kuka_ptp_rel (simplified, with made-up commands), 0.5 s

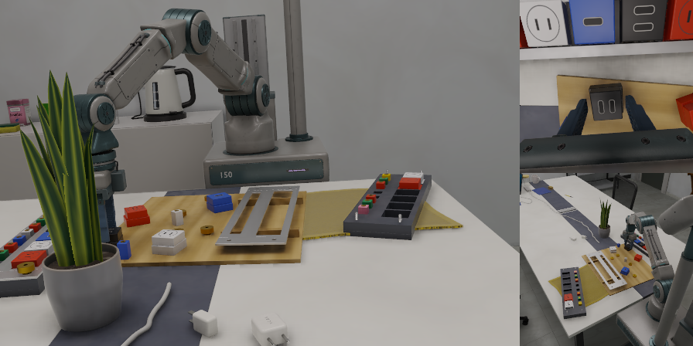R joints 18 56 -9 64 9 60 57, 668 -251 42, 0 0 -100, -100 -9 0, 55. Torso joints 430. Base. Camera 1643 87 355, -97 -4 -22, -3 100 -7

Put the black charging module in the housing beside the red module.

PTP_REL {A1 0.00, A2 0.15, A3 -0.01, A4 -0.25, A5 0.00, A6 0.13, A7 0.04}
GRIP(31.3)
